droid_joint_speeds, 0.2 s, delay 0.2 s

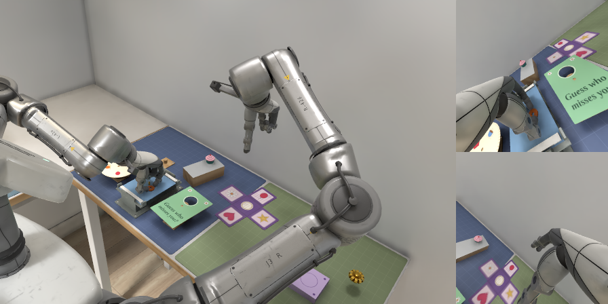R joints 98 54 -56 85 -105 93 -129, 664 -117 1091, 0 0 -100, 100 0 0, 104, tips 9 -10 133, 26 112 135, 7 113 135, -11 44 71. L joints 85 69 -86 144 49 -74 93, 533 146 870, 0 0 -100, -99 15 0, 7, tips 17 -35 122, 18 -67 124, 7 -48 72, -11 -45 64. Torso joints 549. Base. Camera -104 -460 1614, 72 40 -57, 52 -85 7

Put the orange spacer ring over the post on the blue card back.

[0.00, 0.00, 0.00, 0.00, 0.00, 0.00, 0.00, 0.00, 0.000, 0.000, 0.000, 0.000, 0.000, 0.000, 0.000, 0.000, 0.000, 0.000, 0.000, 0.000, 0.06, 0.02, 0.04, 0.01, 0.10, -0.01, -0.02, 1.00, 0.000, 0.000, 0.000, 0.000, 0.000, 0.000, 0.000, 0.000, 0.000, 0.000, 0.000, 0.000, 0.000, 0.000, 0.000, 0.00]
